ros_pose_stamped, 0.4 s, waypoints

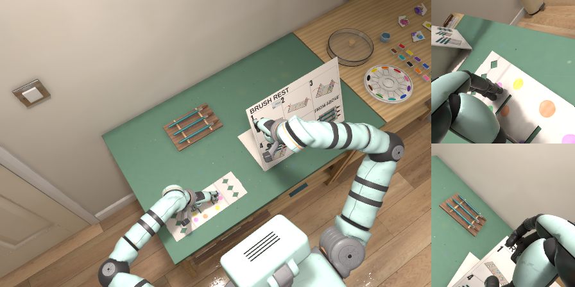R 470 -189 381, 0 0 -100, 100 0 0, 29, tips 13 11 91, 13 68 91, 5 37 62. L 491 24 13, 1 1 -100, 3 100 1, 81, tips 13 10 103, 18 -89 104, 3 -89 104. Base. Camera 112 133 1285, 41 -19 -89, -48 -88 -4
right_pose: {position: {x: 0.4703, y: -0.1887, z: 0.3813}, orientation: {x: 0.707, y: 0.707, z: 0.000, w: 0.000}}
right_gripper: {position: 0.0291}
right_thumb: {thumb_x: 0.0131, thumb_y: 0.0107, thumb_z: 0.0906}
right_index: {index_x: 0.0131, index_y: 0.0680, index_z: 0.0911}
right_middle: {middle_x: 0.0051, middle_y: 0.0369, middle_z: 0.0622}
left_pose: {position: {x: 0.4911, y: 0.0236, z: 0.0130}, orientation: {x: 0.016, y: 1.000, z: 0.003, w: 0.004}}
left_gripper: {position: 0.0806}
left_thumb: {thumb_x: 0.0130, thumb_y: 0.0103, thumb_z: 0.1033}
left_index: {index_x: 0.0178, index_y: -0.0890, index_z: 0.1043}
left_middle: {middle_x: 0.0028, middle_y: -0.0895, middle_z: 0.1043}
base: {forward: 0.0000, left: 0.0000, turn_left: 0.000}

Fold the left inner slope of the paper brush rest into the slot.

right_pose: {position: {x: 0.4710, y: -0.1891, z: 0.3808}, orientation: {x: 0.707, y: 0.707, z: 0.000, w: -0.001}}
right_gripper: {position: 0.0299}
right_thumb: {thumb_x: 0.0131, thumb_y: 0.0107, thumb_z: 0.0905}
right_index: {index_x: 0.0128, index_y: 0.0683, index_z: 0.0913}
right_middle: {middle_x: 0.0050, middle_y: 0.0369, middle_z: 0.0621}
left_pose: {position: {x: 0.4822, y: 0.0240, z: 0.0090}, orientation: {x: 0.083, y: 0.997, z: 0.006, w: 0.001}}
left_thumb: {thumb_x: 0.0128, thumb_y: 0.0103, thumb_z: 0.1035}
left_middle: {middle_x: 0.0031, middle_y: -0.0895, middle_z: 0.1049}
